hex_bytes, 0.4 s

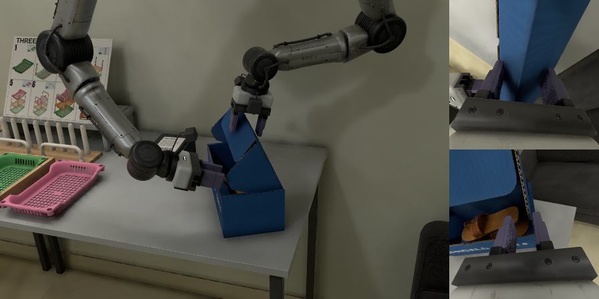R -46 544 986, 92 36 14, 14 2 -99, 28. L 31 489 1140, -23 97 -3, 96 24 13, 60. Base. Camera 712, -2 43 90, 100 5 0

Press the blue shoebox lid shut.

6694A55B7A275B7A77A7A7FE7379085848037F0641800800800
